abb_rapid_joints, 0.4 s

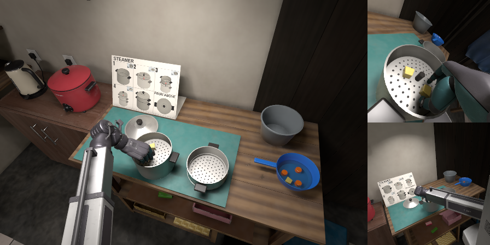R joints -48 90 141 -39 -102 105, 537 367 106, 3 -5 -100, 49 -87 6, 17, tips 15 21 122, 15 73 123, 7 34 81, -8 30 75, -18 32 67. Torso joints 622. Base. Camera 319 -100 889, 46 45 -77, 63 -77 -7
MoveAbsJ [-48.2,89.9,141.3,-38.6,-101.6,104.9], vmax, fine, tool0;
g_MoveTo 17.5;
Set_thumb [14.8,21.2,121.9];
Set_index [15.1,73.4,122.9];
Set_middle [6.9,33.8,81.3];
Set_ring [-8.4,30.2,75.4];
Set_little [-17.9,31.9,67.1];
Set_torso [621.7];
Set_base [0.0,0.0,0.0];

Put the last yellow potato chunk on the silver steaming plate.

MoveAbsJ [-48.1,91.4,140.9,-38.7,-102.6,103.6], vmax, fine, tool0;
g_MoveTo 18.3;
Set_thumb [15.0,20.8,122.0];
Set_index [14.9,73.7,122.7];
Set_middle [6.5,35.5,86.2];
Set_ring [-8.9,30.9,77.2];
Set_little [-17.9,32.8,71.2];
